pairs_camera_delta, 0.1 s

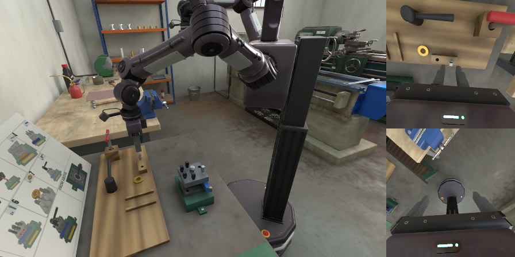R -26 -385 987, 4 88 47, 34 -45 82, 110. L -211 68 714, 3 88 47, -35 -43 83, 26. Base. Camera 481, -3 -88 -47

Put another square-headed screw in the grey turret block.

R: position x=+0 y=+0 z=+0 rotation rx=+0.0 ry=+0.0 rz=-0.1 | L: position x=+0 y=+7 z=+5 rotation rx=-0.1 ry=-2.6 rz=-1.5 | base forward=+0 left=+0 turn_left=+0.0
